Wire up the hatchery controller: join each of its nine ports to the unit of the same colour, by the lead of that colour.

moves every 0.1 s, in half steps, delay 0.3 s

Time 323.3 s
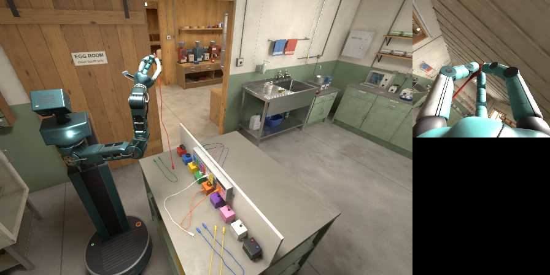C534 R438552494536429561556465425009t500485652i508505650m488507652e415652445

Rm502496498
Rm502496498
Rm502496498
Rm502496499
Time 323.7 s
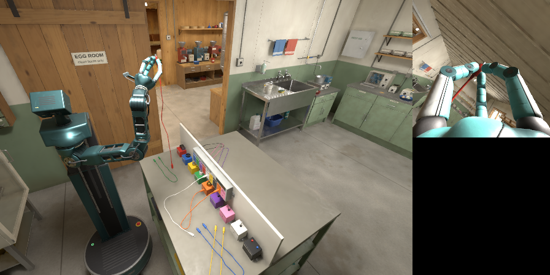C534 R439552491536429560556465425009t500485652i508505650m488507652e415652444

Rm502496499
Rm502496499
Rm502496498
Rm502496498
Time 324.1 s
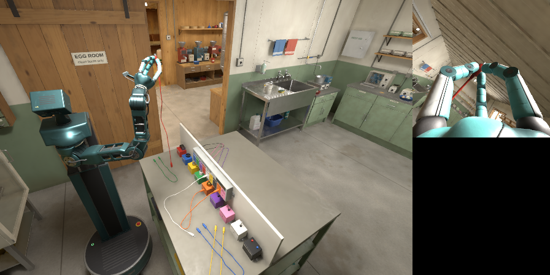C534 R439552491536429560556465425009t500485652i508505650m488507652e415652444

Rm502496498
Rm502496498
Rm502496498
Rm502496499
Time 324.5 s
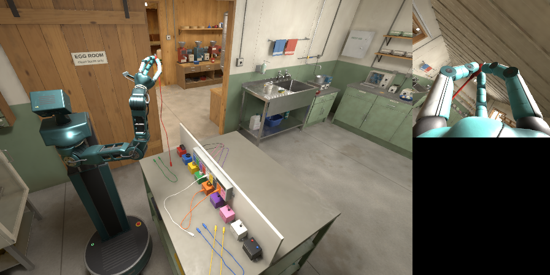C534 R439552492536429560556465425009t500485652i508505650m488507652e415652444

R512504505499500502500m502496499
R530508508496500502500m502496499
R558516512492502503500m502496498
R581524516489502507500m502496498
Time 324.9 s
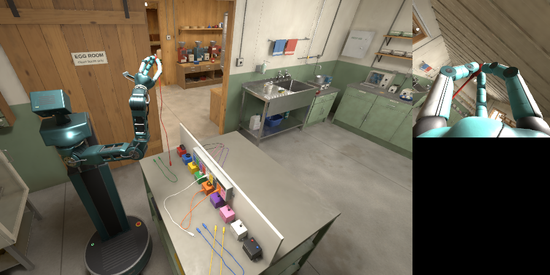C534 R439552492536429560556465425009t500485652i508505650m488507652e415652444

R591528517488502508500m502496498
R588532517488502508500m502496499
R571546516490504505500m502496499
R553564511493502505500m502496499
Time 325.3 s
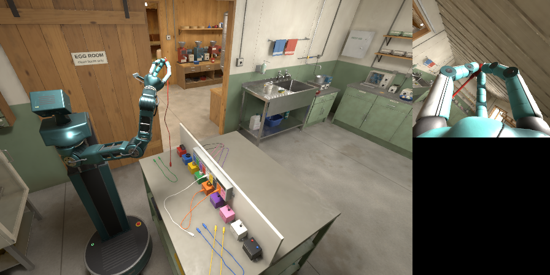C534 R455557495540435565557462427009t500485652i508505650m488507652e415648446

R540582508m502496498
R532596506m502496498
R526604504499502502500m502496498
R519602503m502496498
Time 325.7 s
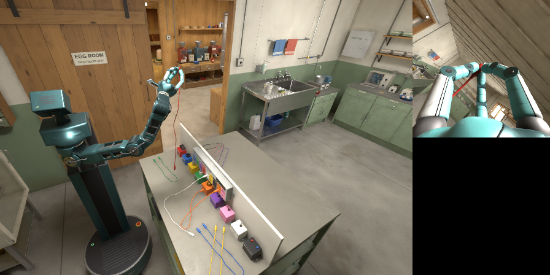C534 R468570498542440568558460429009t500485652i508505650m488507652e415652447

R510588501m502496498
R503570500m502496499
R498550499m502496499
R497534497m502496499
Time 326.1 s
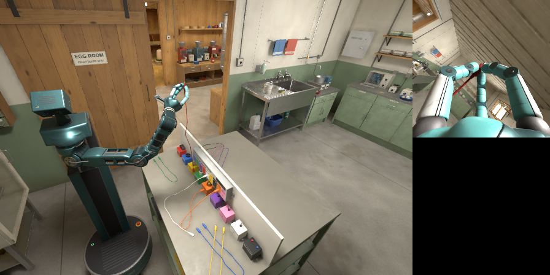C534 R472591499543441568557460428009t500485652i508505650m488507652e416671447

R495522496m502496498
R497514497m502496498
R498510499m502496498
R498508499m502496499
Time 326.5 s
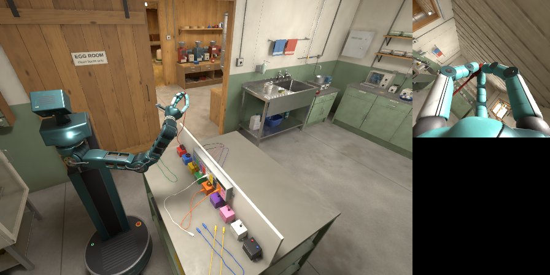C534 R472600498543441568557460428009t500485652i508505650m488507652e416679447

R498508499m502496499
R498506499m502496499
R497506500m502496498
R496508499m502496498
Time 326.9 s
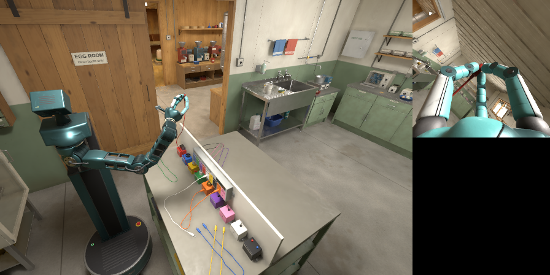C534 R471602498543441568557460428009t500485652i508505650m488507652e415681447

R498508499m502496498
R498508499m502496498
R498508499m502496499
R496508499m502496499
